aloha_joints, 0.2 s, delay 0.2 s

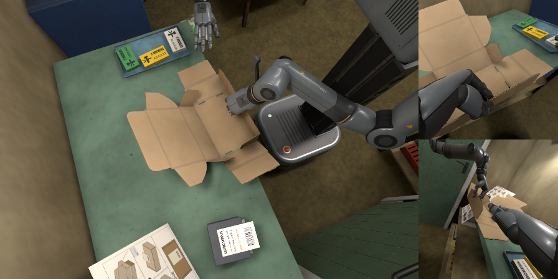R joints 0 44 1 84 105 -76 -78, 465 -332 845, 4 42 -91, 41 82 40, 27, tips 58 103 74, 33 143 97, 6 150 105, -22 144 97. L joints 12 13 -45 105 10 -78 62, 470 -36 866, -26 -33 -91, -96 -2 29, 0, tips 15 -38 122, 24 -52 125, 6 -53 122, -13 -57 119. Torso joints 742. Base. Camera 699 296 1657, -10 -28 -96, -93 36 -1
[0.215, 0.226, -0.791, 1.825, 0.179, -1.358, 1.080, 0.00, 0.015, -0.038, 0.122, 0.024, -0.052, 0.125, 0.006, -0.053, 0.122, -0.013, -0.057, 0.119, -0.002, 0.772, 0.010, 1.461, 1.838, -1.319, -1.358, 0.28, 0.058, 0.103, 0.074, 0.033, 0.143, 0.097, 0.006, 0.150, 0.105, -0.022, 0.144, 0.097, 0.742, 0.000, 0.000, 0.000]

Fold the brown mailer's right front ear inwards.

[0.301, 0.226, -0.817, 1.754, 0.260, -1.321, 1.042, 0.00, 0.020, -0.063, 0.110, 0.022, -0.034, 0.117, 0.006, -0.047, 0.119, -0.014, -0.058, 0.119, -0.434, 0.766, 0.024, 1.905, 1.630, -1.012, -1.323, 0.28, 0.058, 0.103, 0.074, 0.033, 0.143, 0.097, 0.006, 0.153, 0.101, -0.022, 0.145, 0.097, 0.743, 0.000, 0.000, 0.000]
